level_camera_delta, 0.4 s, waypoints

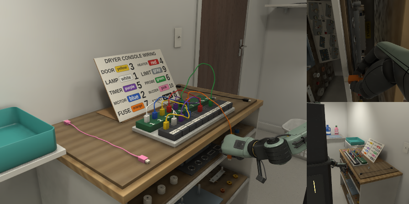R 322 545 932, 17 63 76, -90 -22 39, 2, tips 20 41 148, 24 71 150, 8 52 86, -13 49 77. Base. Camera 1267, 0 32 95, 100 0 0

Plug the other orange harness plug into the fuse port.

R500500500500500500498t504533486i503467484m500500494r500500495 B500500500
